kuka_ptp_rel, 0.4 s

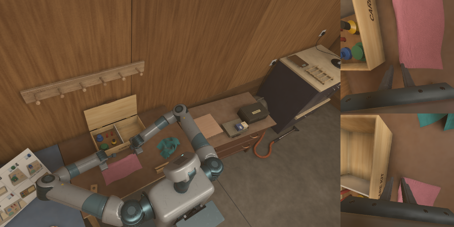R joints 88 14 -116 106 -117 66 9, 577 -9 38, 26 1 -96, -96 -3 -26, 26. L joints 86 46 -115 116 57 -63 -7, 575 245 37, 27 0 -96, -96 -3 -27, 26. Torso joints 750. Base. Camera -151 355 1537, 47 -42 -77, -51 -85 14

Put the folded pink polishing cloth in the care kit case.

R: PTP_REL {A1 2.40, A2 -2.21, A3 0.38, A4 -5.42, A5 13.90, A6 -3.58, A7 -37.07}
L: PTP_REL {A1 -3.42, A2 0.72, A3 5.13, A4 11.05, A5 -1.71, A6 -9.41, A7 36.32}
